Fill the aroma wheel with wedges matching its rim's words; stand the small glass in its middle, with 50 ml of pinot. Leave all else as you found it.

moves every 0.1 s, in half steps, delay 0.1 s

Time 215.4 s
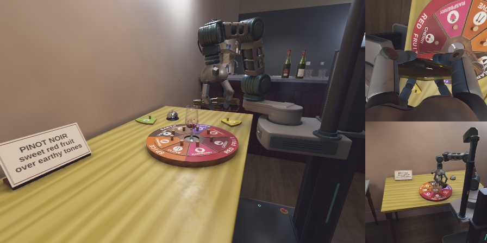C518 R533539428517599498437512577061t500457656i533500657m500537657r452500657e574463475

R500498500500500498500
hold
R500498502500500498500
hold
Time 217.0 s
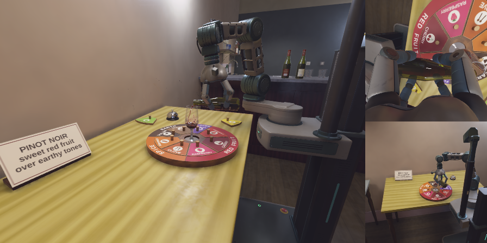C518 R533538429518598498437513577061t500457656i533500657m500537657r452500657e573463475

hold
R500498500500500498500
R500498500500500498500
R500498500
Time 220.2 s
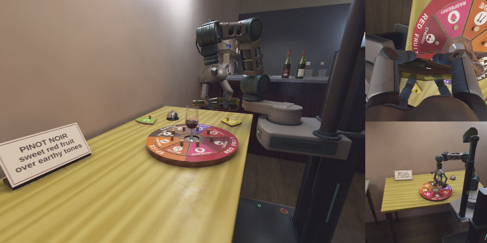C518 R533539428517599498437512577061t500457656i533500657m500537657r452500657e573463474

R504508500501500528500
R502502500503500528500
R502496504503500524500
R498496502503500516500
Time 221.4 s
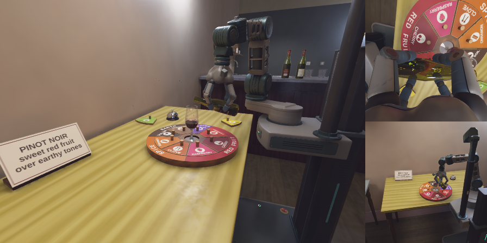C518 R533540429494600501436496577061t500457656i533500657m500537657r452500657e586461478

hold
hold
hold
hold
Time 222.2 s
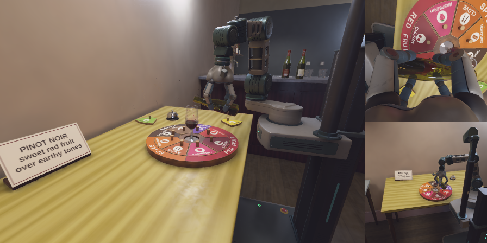C518 R533540429494600501436496577061t500457656i533500657m500537657r452500657e586461478

hold
hold
hold
hold
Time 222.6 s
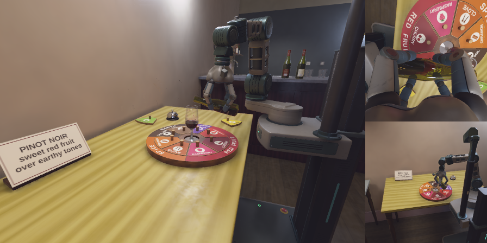C518 R533540429494600501436496577061t500457656i533500657m500537657r452500657e586461478

hold
R498494492
R491490484
R480480469500498504500
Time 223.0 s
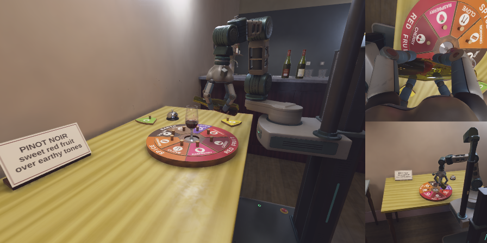C518 R532540428494600501436496577061t500457656i533500657m500537657r452500657e586461478

R470470456501494510500
R453466446501490518500
R437468445499484528500
R417474446498478538500
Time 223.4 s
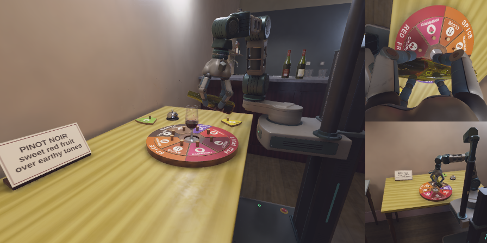C518 R524534418485599500433489573061t500457656i533500657m500537657r452500657e582462472

R403480449498474546500
R390488460497472550500
R382496474493470552500
R380500494489470553500
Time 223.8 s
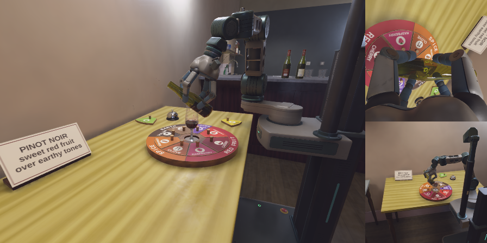C518 R501530408454589492427467560061t500457656i533500657m500537657r452500657e578463465

R380502508487470551500
R380504512483470549500
R380504512480470547500e469526524
R380504512476470547500e451538525
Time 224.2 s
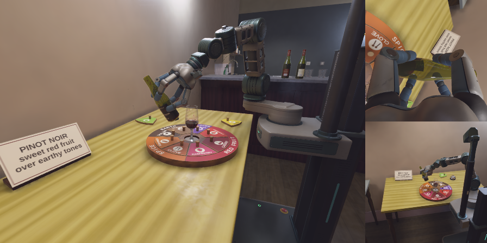C518 R475531408430565472431447548061t500457656i533500657m500537657r452500657e575465468

R380504510474470545500e431552524
R378504510472470544500
R378512512472470540500
R383536514478472529500
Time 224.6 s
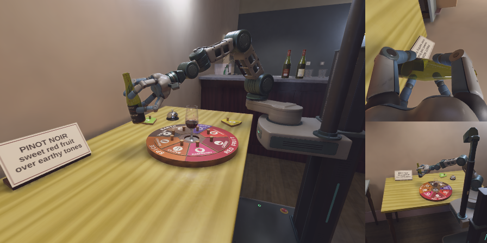C518 R449531409423534447440434545061t500457656i533500657m500537657r452500657e560475472

R396560511485476519500
R426584508492484508500
R458600504496492504500
R482592503
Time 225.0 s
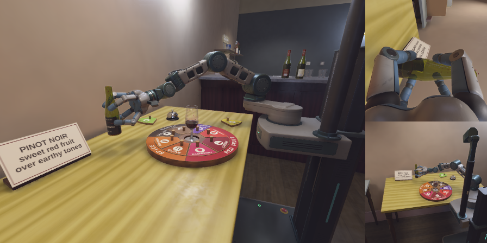C518 R430546410428521434441431542061t500457656i533500657m500537657r452500657e536497475

R496576502
R502548502
R502526502
R500510500
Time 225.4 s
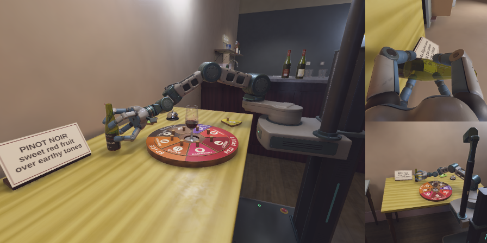C518 R428560410428520433441431542061t500457656i533500657m500537657r452500657e530509475

hold
R502500500
hold
hold
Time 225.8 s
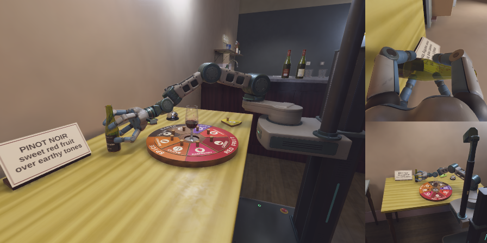C518 R428561410428520433441431542061t500457656i533500657m500537657r452500657e530510475

R502502502
R504506506
R504508506
R502508502
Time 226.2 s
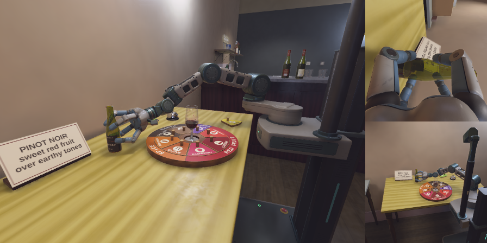C518 R429562411428520433441431542061t500457656i533500657m500537657r452500657e530510475

R502508500
R502506500
R502508502
R500510500
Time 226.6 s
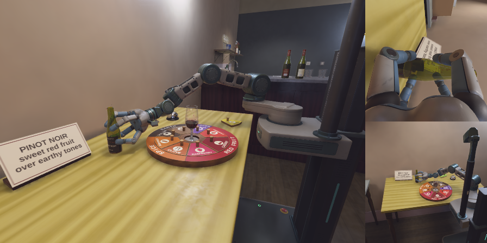C518 R429563411428520433442431542061t500457656i533500657m500537657r452500657e529511475

R500500500
hold
hold
hold
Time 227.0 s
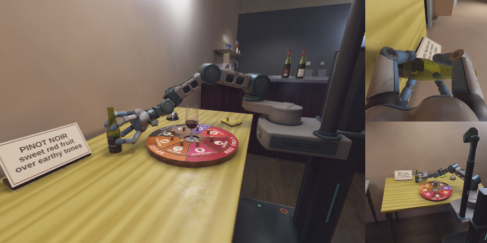C518 R429563411428520433441431542061t500457656i533500657m500537657r452500657e530511475

hold
hold
Rt500515496i478500491m500476490r524501493
R502500502t500505499i492500498m500491498r508500499
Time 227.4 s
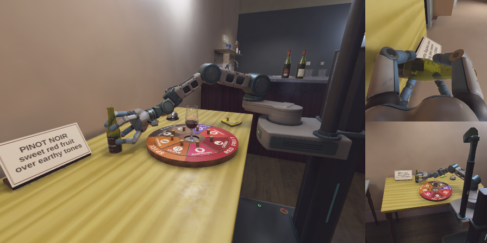C518 R429563411428520433441431542061t500457656i533500657m500537657r452500657e530511475

Rt500499500i501500500m500501500r499500500
R502500502t500497500i503500500m500503500r497500500
R502500502t500496500i505500500m500505500r495500500
R504498504t500482501i526500500m500523500r483500500
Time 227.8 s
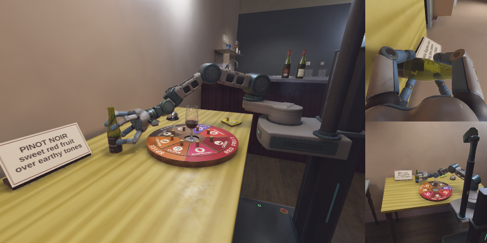C518 R430563411428520433441431542068t500454657i537500657m500540657r449500657e530511476

R509494510t500474500i532500499m500528499r475500499
R515486515t500484501i524500500m500521500r484500500
R528478529t500496500i511500500m500509500r497500500
R540466538m500502500r505500500
